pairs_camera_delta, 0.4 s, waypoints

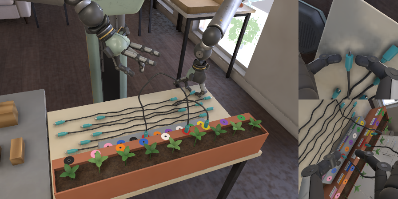R -48 -102 835, 57 70 43, 75 -23 -62, 27, tips 0 -24 145, 23 103 129, 0 21 147, -23 99 132. L 215 -31 1166, -6 76 65, 68 51 -53, 24, tips 0 22 128, 23 -100 131, 0 -20 130, -23 -103 129. Base. Camera 711, 7 -76 -64

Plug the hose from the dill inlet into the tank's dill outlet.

R: position x=+0 y=+0 z=-1 grip=+1 thumb thumb_x=+0 thumb_y=+0 thumb_z=+0 index index_x=+0 index_y=+0 index_z=+0 middle middle_x=+0 middle_y=+1 middle_z=+0 ring ring_x=+0 ring_y=+4 ring_z=-4 | L: grip=-4 thumb thumb_x=+0 thumb_y=-4 thumb_z=+0 index index_x=+0 index_y=-2 index_z=-2 middle middle_x=+0 middle_y=+4 middle_z=+0 ring ring_x=+0 ring_y=+0 ring_z=+0 | base forward=+0 left=+0 turn_left=+0.0
